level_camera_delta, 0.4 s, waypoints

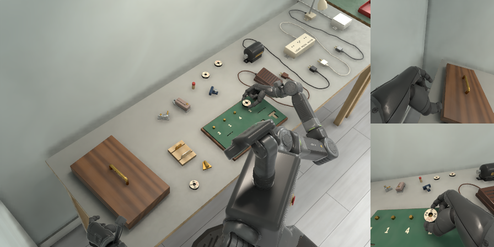R 334 1350 1162, -64 69 -33, -46 -1 89, 23, tips 16 21 124, 15 73 125, 6 44 68, -10 41 60, -21 40 54. L -226 1224 515, 15 70 70, 98 1 -21, 38, tips 15 -10 124, 15 -83 125, 7 -44 74, -10 -40 66, -21 -39 60. Base. Camera 1406, 2 80 61, 100 -3 0

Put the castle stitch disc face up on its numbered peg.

R498501500500500500485t500506499i501494499m500500501r500500500l500500501 L500500500500500500500t500500500i500499500m500500501r501500500l500500501 B500500500
